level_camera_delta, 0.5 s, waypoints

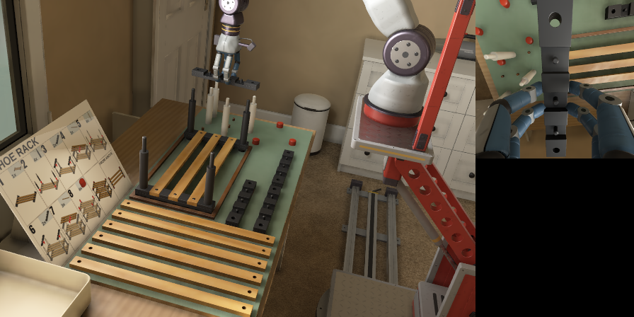R 24 579 1588, 0 100 0, -36 0 -93, 30, tips 18 -21 146, 18 24 146, -18 24 146, -18 -22 146. Base. Camera 855, 5 49 87, 99 -11 0

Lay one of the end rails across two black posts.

R490541508500491500486t500520492i500471488m500472488r500526489
